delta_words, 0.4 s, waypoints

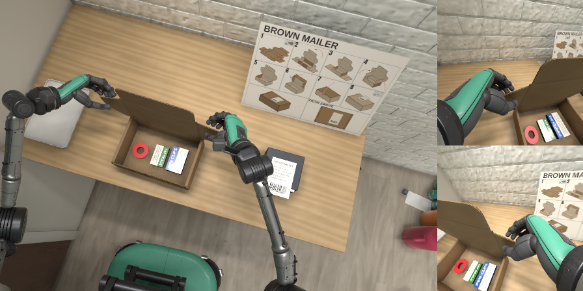R -23 826 265, -64 74 18, 28 0 96, 22, tips 15 28 124, 21 65 126, 4 66 125, -13 65 122, -27 68 110. L -313 824 351, 65 74 -16, -23 -1 -97, 22, tips 15 -29 125, 21 -67 125, 4 -65 125, -12 -66 122, -28 -68 109. Base. Camera 1874, 0 97 25, 100 0 0

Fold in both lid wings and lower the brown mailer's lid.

R right 0 close 14t500506500i500490500m500492501r500491500l500491500 L up 1 close 14t500492500i500507500m500508500r500508500l500508500
